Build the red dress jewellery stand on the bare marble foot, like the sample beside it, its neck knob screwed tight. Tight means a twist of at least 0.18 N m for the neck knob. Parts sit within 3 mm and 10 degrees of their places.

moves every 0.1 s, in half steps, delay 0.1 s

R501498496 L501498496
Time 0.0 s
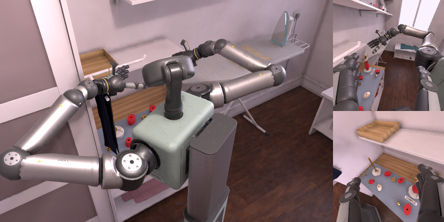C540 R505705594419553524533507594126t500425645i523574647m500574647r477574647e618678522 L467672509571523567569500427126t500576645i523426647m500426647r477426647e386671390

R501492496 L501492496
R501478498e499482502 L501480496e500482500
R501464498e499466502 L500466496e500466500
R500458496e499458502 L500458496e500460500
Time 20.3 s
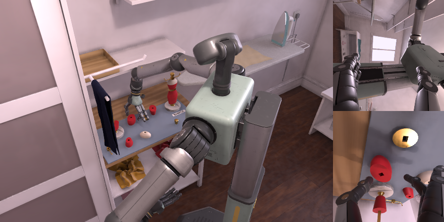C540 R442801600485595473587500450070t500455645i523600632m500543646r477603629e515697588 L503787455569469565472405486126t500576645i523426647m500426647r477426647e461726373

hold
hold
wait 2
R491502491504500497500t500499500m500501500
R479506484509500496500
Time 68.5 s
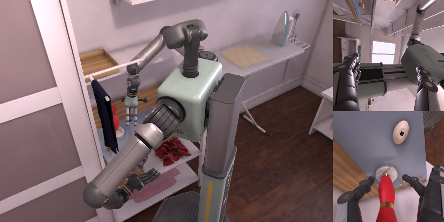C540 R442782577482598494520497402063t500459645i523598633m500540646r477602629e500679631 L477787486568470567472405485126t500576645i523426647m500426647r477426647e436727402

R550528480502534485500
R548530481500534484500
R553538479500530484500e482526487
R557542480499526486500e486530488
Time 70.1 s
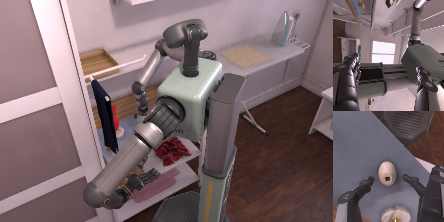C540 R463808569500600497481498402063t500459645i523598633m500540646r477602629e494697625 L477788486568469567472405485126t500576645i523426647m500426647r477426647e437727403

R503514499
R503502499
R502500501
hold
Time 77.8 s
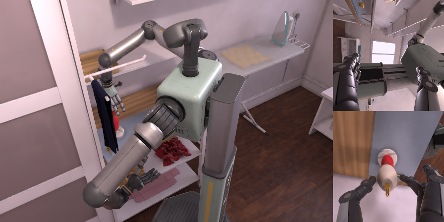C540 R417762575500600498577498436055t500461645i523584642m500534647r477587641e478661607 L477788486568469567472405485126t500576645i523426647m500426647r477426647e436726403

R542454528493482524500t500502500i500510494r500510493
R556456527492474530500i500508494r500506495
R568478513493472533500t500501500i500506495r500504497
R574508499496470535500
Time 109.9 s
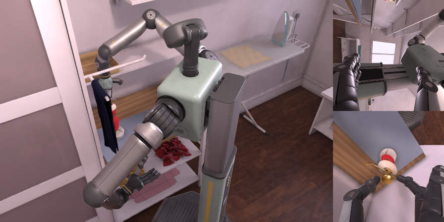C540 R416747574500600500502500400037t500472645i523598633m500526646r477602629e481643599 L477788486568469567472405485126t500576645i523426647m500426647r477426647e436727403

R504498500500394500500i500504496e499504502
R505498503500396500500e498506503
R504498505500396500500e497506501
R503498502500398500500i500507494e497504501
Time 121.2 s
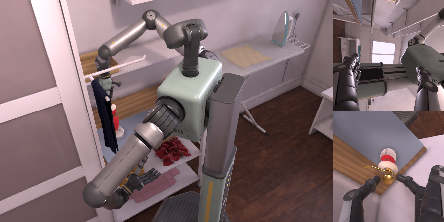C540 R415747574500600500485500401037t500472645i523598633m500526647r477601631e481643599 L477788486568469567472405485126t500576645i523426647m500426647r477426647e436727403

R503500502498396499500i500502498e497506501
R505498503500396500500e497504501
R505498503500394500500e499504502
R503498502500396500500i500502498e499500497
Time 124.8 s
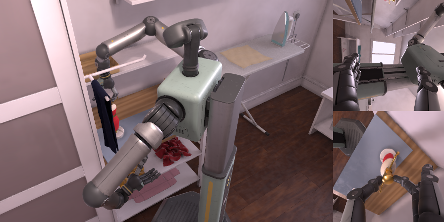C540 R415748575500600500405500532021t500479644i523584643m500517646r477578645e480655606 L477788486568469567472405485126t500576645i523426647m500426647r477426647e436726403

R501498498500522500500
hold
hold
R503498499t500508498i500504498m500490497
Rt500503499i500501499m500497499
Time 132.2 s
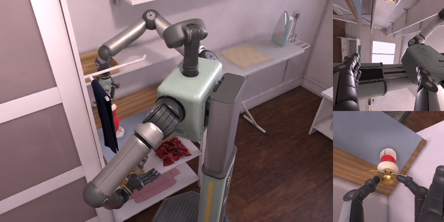C540 R416747574500600500466500406037t500471645i523601630m500526647r477602630e481644599 L477788486568469567472405485126t500576645i523426647m500426647r477426647e436727403

R504500500500396500500e497502498
R504498500500398500500e497506501
R503498502500396500500e498504499
R503498502500396500500e498504499
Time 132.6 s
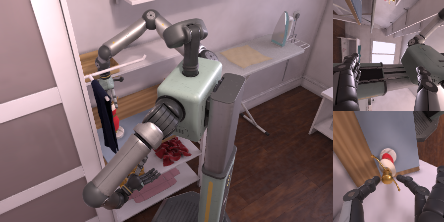C540 R416747574500600500542500409037t500471645i523602629m500526647r477602629e481644600 L477788486568469567472405485126t500576645i523426647m500426647r477426647e436726403

R503498502500396500500
R503498502500398500500e497502498
R503498502500404500500
R505500503500440500500
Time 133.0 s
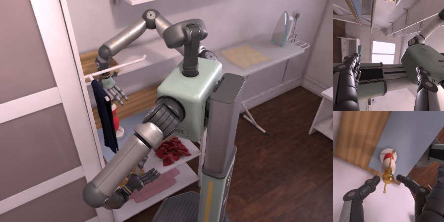C540 R416747574500600500594500467037t500471645i523602629m500526647r477602629e481643599 L477788486568469567472405485126t500576645i523426647m500426647r477426647e436726403

R503500502500478500500
hold
hold
R504498500t500501500m500498500
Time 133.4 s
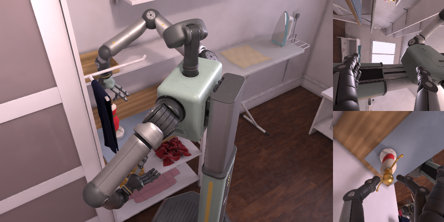C540 R416747575501600500600499493037t500471645i523602629m500526647r477602629e481642599 L477788486568469567472405485126t500576645i523426647m500426647r477426647e436726403

R504500500t500505500m500495500
Rt500508500m500491500
Rt500511500m500489500
Rt500511500m500495500
R504498500500508500500t500501500m500499500
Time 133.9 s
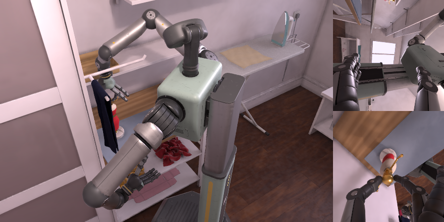C540 R416748575500600500600500493023t500478645i523602629m500518647r477602629e481643599 L477788486568469567472405485126t500576645i523426647m500426647r477426647e436726403

R504500500500544500500t500503498i500499501m500492497r500499501
R504500500500584500500t500507496i500496504m500485494r500495505
R504500500500600500500t500511496i500494505m500483493r500494505
R504498500500602500500i500494505r500494505
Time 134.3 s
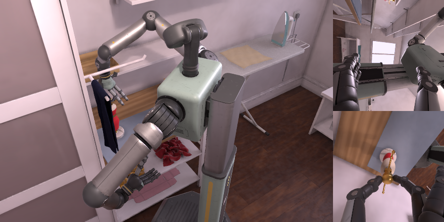C540 R416748574500600500588500452021t500478645i523601631m500517646r477600631e481645601 L477788486568469567472405485126t500576645i523426647m500426647r477426647e436726403

R502498501500604500500t500512496i500494505r500494505
R502498501500606500500i500494505r500494505e496524511
R503498499500604500500i500493505r500493505
R503498499500604500500e495518504
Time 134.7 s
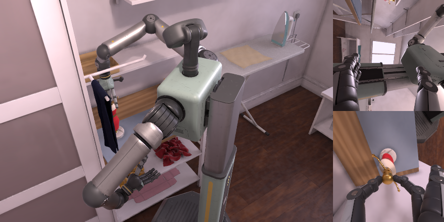C540 R416748574500600500527500404021t500478645i523594637m500516646r477593637e480651604 L477788486568469567472405485126t500576645i523426647m500426647r477426647e436726403

R502498501500604500500e498506499
R502498501500604500500i500495503r500497502e497504498
R504498500500604500500e498500496
R504498500500606500500i500495503r500497502e498502499
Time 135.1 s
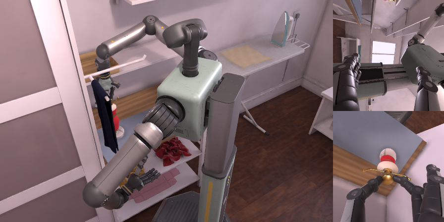C540 R415748574500600500451500413021t500478645i523587641m500516646r477588641e480653605 L477787486568469567472405485126t500576645i523426647m500426647r477426647e436726403

R503498502500606500500e498500496
R502498501500606500500r500499500e498500496
R504498500500604500500e498500496
R504498500500602500500
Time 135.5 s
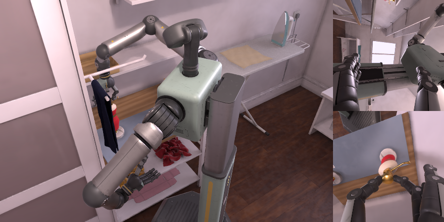C540 R415748574500600500403500475021t500478645i523584643m500517646r477585642e480653605 L477788486568469567472405485126t500576645i523426647m500426647r477426647e436726403

R504498500500602500500i500499501r500497501
R504498500500596500500r500496502e496512502
R504498500500560500500i500499500r500495502
R503498499500520500500i500503498r500495502
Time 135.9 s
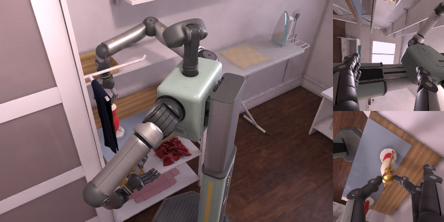C540 R415748575500600500411500546021t500479645i523584643m500517646r477582643e480656606 L477788486568469567472405485126t500576645i523426647m500426647r477426647e436726403

Ri500502498r500496502
Ri500499500
Rt500508498i500498501m500488496
R503496499t500503499i500500501m500496499r500500499
Rt500499500i500501500m500501500r500501499
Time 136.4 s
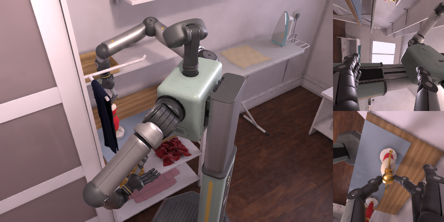C540 R415748575500600500413500549021t500478645i523583643m500517646r477578645e479656606 L477788486568469567472405485126t500576645i523426647m500426647r477426647e436726403

hold
R503496499499492502500t500499500
R503498499499456502500t500499500i500499500m500500499
R502498501500418500500t500497500i500499500m500502500e499478486
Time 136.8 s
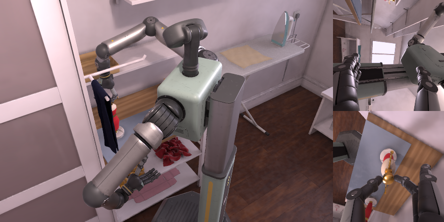C540 R415747574500600500410500543024t500477645i523580645m500519647r477579644e480656606 L477788486568469567472405485126t500576645i523426647m500426647r477426647e436726403

R503498499502402501500t500493500i500509495m500508500r500508496
R503498499502398501500i500519488m500507500r500513493
R504500500500398500500t500496500i500517489r500518489e500478484
R503498502500398500500t500499500i500516488r500515490
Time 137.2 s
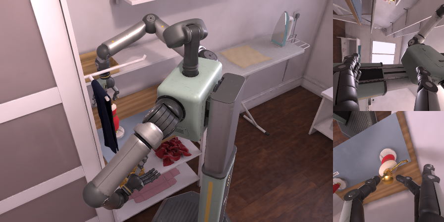C540 R415748574500600500404500470036t500471645i523589640m500526646r477588640e480651604 L477788486568469567472405485126t500576645i523426647m500426647r477426647e436726403

R504498500500396500500t500501500
R503498499500404500500i500508494r500506495e499478481
R503498499500442500500
R502498501500480500500i500502498
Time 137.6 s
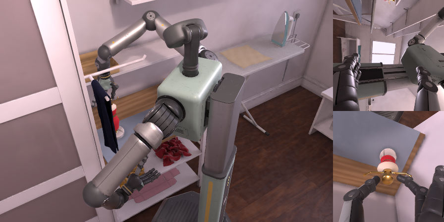C540 R415747574500600500448500415037t500471645i523602630m500527646r477601631e481645601 L477788486568469567472405485126t500576645i523426647m500426647r477426647e436726403

Ri500501499
Ri500502498r500501499
Rt500502500i500502498m500499500
Rt500505500m500495500
R504500500t500508500m500492500
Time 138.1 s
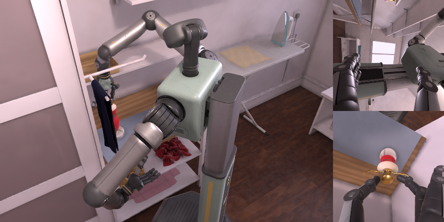C540 R415748574500600500451500413037t500472645i523600631m500527646r477602629e481645600 L477788486568469567472405485126t500576645i523426647m500426647r477426647e436726403

Rt500511500m500490500
Rm500492500
Rt500502499i500502498m500498499r500499501
R503500499500506500500t500505497i500499500m500493496r500496504
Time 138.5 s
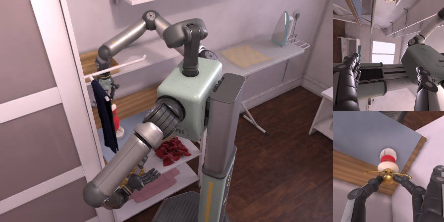C540 R416748574500600500451500413022t500479646i523600632m500519647r477603629e481645600 L477788486568469567472405485126t500576645i523426647m500426647r477426647e436726403

R501500498500542500500t500508496i500496503m500487494r500494505
R502500501499582502500t500509496i500494504m500488495r500494505
R502498501499600502500t500512496i500496503m500487495r500494505e498524515
R503498502500604500500i500498502m500487496r500494505
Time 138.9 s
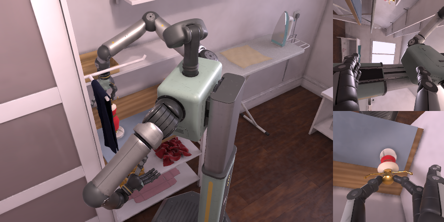C540 R415748574500600500426500433021t500478645i523592638m500517645r477597634e480648602 L477788486568469567472405485126t500576645i523426647m500426647r477426647e436726403

R502498501500604500500r500493505
R502498501500606500500i500500499e496526511
R501498503499602502500
R502498501500596500500i500497502m500486495r500496503
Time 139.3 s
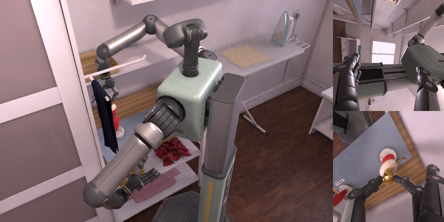C540 R415748574500600500400500505021t500479644i523589640m500518646r477590639e480653605 L477788486568469567472405485126t500576645i523426647m500426647r477426647e436726403

R503500502500558500500i500493504r500495503
R502498501500520500500r500496502
R502498501500504500500i500496502r500500499
Ri500497501r500499500
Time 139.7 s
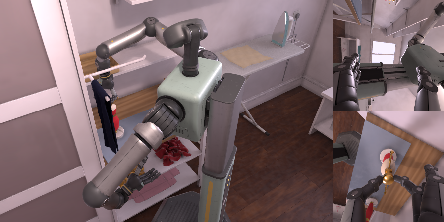C540 R415748575500600500413500549021t500479644i523583643m500518646r477585642e479656606 L477788486568469567472405485126t500576645i523426647m500426647r477426647e436726403

Rt500508498m500489497r500498501
R503498502t500503499i500500501m500496499r500499501
R503496502t500499500i500502499m500501500
hold
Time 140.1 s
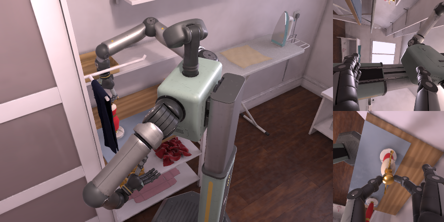C540 R415748575500600500413500549022t500478645i523583644m500518646r477584642e479656606 L477788486568469567472405485126t500576645i523426647m500426647r477426647e436726403

R503498502500492500500t500499500i500499500m500501500
R503498502500454500500i500496501e500484491
R503498499500414500500t500497500i500503497m500503500
R504498498500396500500t500495500i500509495m500506500r500506496
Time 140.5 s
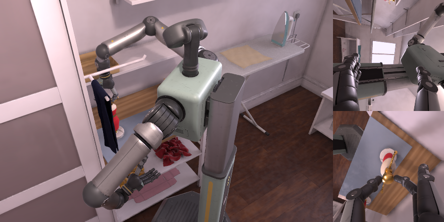C540 R415748575500600500404500527025t500477645i523576647m500520646r477584642e480655606 L477788486568469567472405485126t500576645i523426647m500426647r477426647e436726403

R504498498500392500500t500495500i500520487r500511492e502476485
R503498499499390502500t500497500i500521486m500504500r500512492
R503498499499394502500i500515490r500512491
R504498500500394500500r500508494e499474481
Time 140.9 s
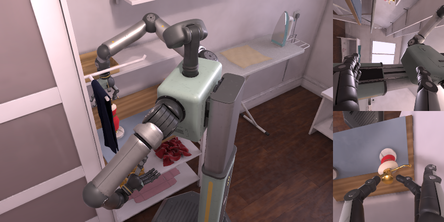C540 R415748574499600500415499448035t500472645i523591639m500525646r477596635e480649603 L477788486568469567472405485126t500576645i523426647m500426647r477426647e436727403

R504498500500392500500m500501500r500505496
R505498498500394500500i500505496
R504498500500394500500i500505495r500501499e499492490
R503498502500394500500i500505495e498504499
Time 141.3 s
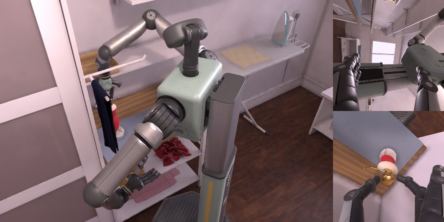C540 R416748574500600500481500402036t500472645i523599633m500526646r477602630e481644600 L477788486568469567472405485126t500576645i523426647m500426647r477426647e436726403

R505498503500402500500
R504498500500438500500i500502498
Rr500502498
hold
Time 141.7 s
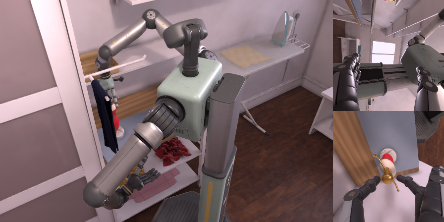C540 R416747574500600500537500407036t500472645i523598633m500526646r477601631e481643599 L477788486568469567472405485126t500576645i523426647m500426647r477426647e436726403

R503498502i500505496
hold
Ri500504496
Ri500503497
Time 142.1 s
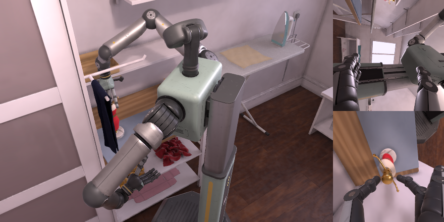C540 R416747574500600500537500407036t500472645i523600632m500526646r477601631e481643599 L477788486568469567472405485126t500576645i523426647m500426647r477426647e436726403

R503498502i500503497
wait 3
R502500501t500504500i500503498m500497500r500502498
Rt500507500m500494500
Rt500510500m500491500
R503500502t500512500m500489500
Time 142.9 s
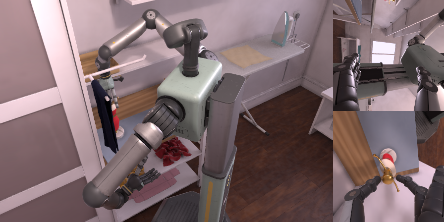C540 R416747574500600500537500407031t500475645i523601630m500524646r477600631e481643599 L477788486568469567472405485126t500576645i523426647m500426647r477426647e436726403

Rt500503499m500497499r500502498
Rt500510496i500496503m500486494r500500499
Rt500519491i500494505m500471485r500497502
R503500499500506500500t500525487i500494505m500464479r500495504
